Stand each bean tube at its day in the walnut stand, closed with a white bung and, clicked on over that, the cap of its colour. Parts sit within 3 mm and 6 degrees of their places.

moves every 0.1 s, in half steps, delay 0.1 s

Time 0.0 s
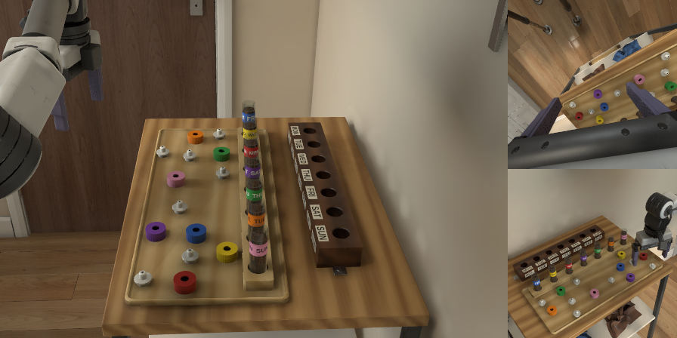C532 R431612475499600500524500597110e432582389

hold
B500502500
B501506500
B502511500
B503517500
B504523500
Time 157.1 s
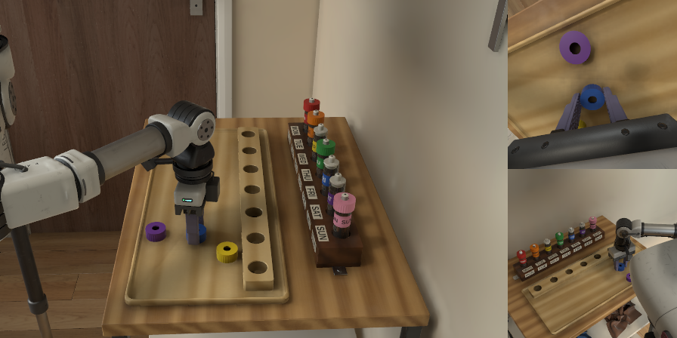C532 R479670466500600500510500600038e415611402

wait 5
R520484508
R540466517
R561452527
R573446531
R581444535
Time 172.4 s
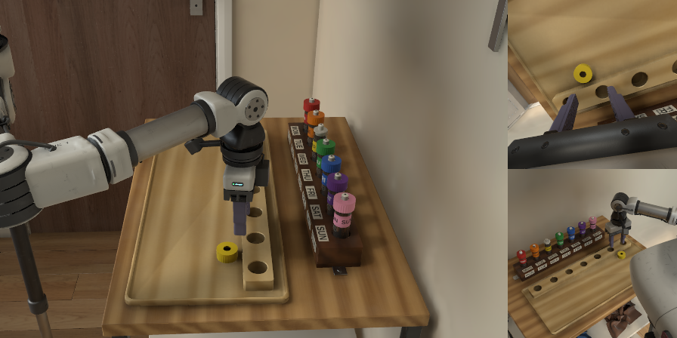C532 R499657455501600500510500600051e424605407

R476528489
R491510497
hold
hold
R500518500
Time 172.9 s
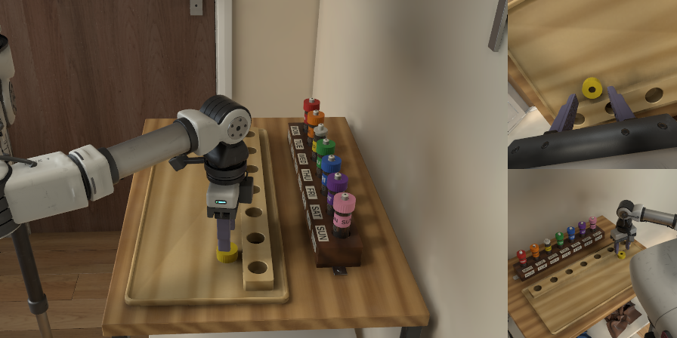C532 R494662453501600500510500600051e418609404

R500534500
R500540500
R500536500500500500460
R500522500500500500460
R500510500500500500460
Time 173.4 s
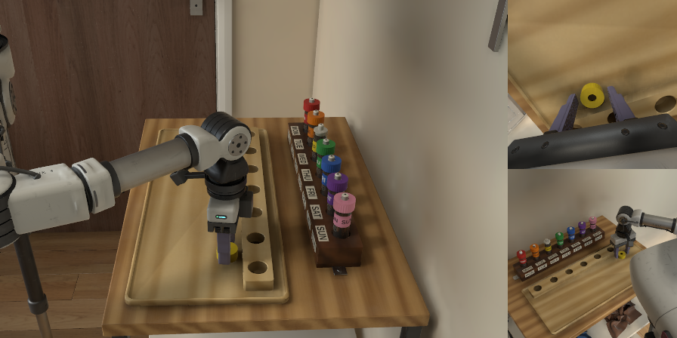C532 R494670453500600500510500600051e418612403

hold
hold
R500500500500500500460
hold
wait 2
R500474500
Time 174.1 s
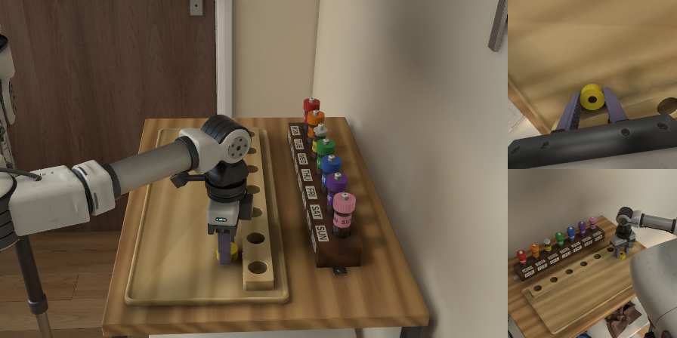C532 R494670453500600500510500600037e418613403

R501446502
R511428517
R523426535
R537438559
R546454577
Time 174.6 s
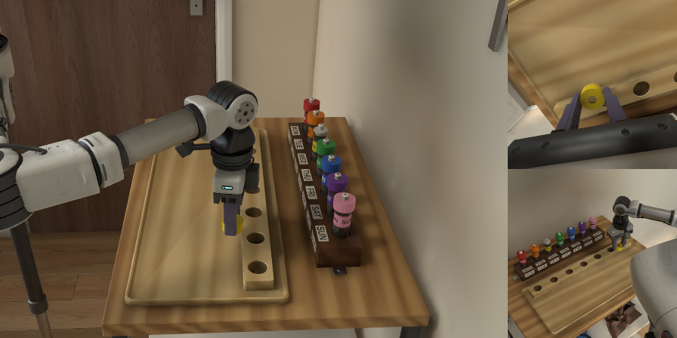C532 R496657456501600500510500600037e422606406

R552466586
R555470586
R555470586
R555472586
R553474587
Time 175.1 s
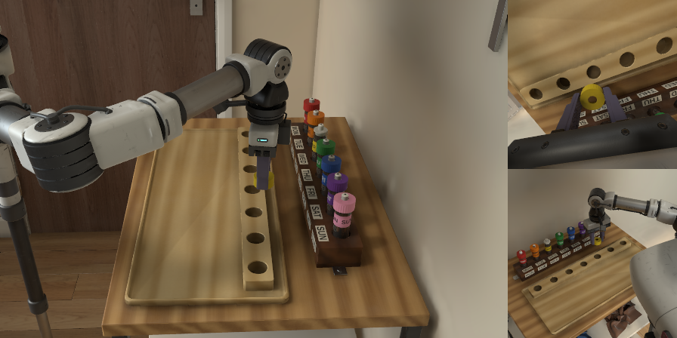C532 R511646480500600500509500600037e442600420

R553476587
R555478586
R556478588
R556480588
R554482589
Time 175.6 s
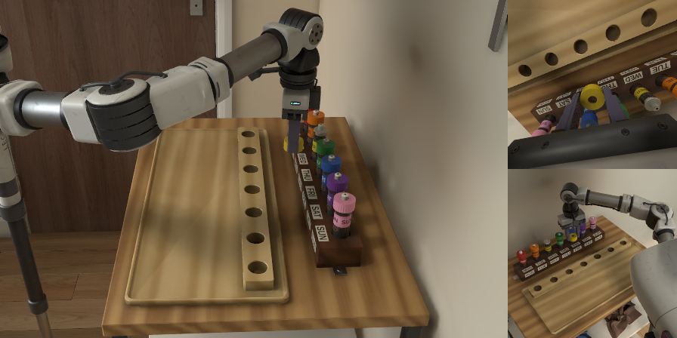C532 R526640503500600500509500600037e458596441

R554484589
R554488584
R545498568
R533506550
R518506527
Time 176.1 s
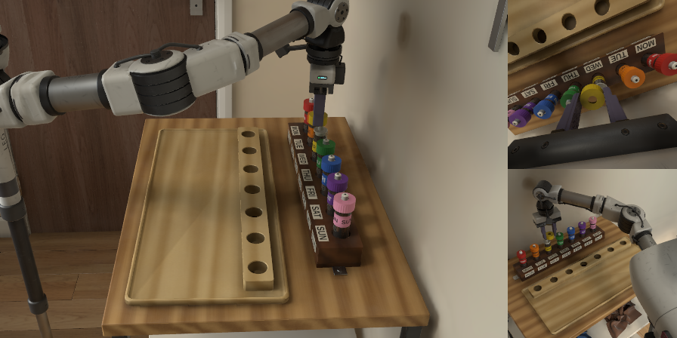C532 R539637524500600500509500600037e469594467

hold
hold
hold
R500516500
R499532498
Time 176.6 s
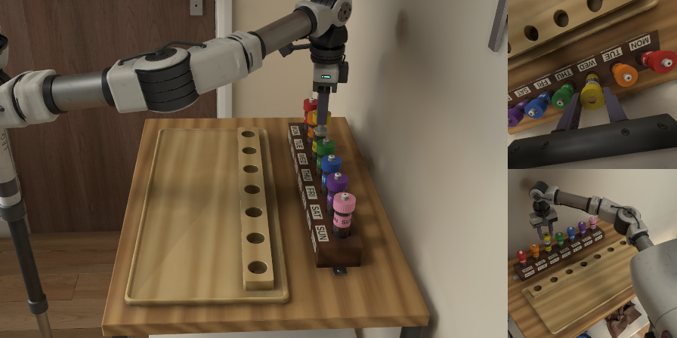C532 R540638526500600501509499600037e469595471

R499538498
R500532500
R498530501
R500530500
R500528500
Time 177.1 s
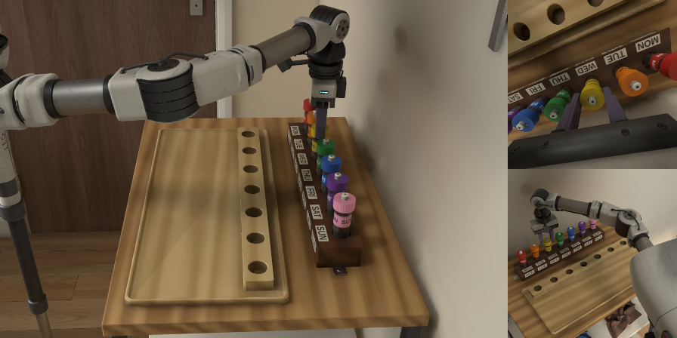C532 R540647526500600500509500600037e470599470

R500534500
R500536500
hold
hold
hold
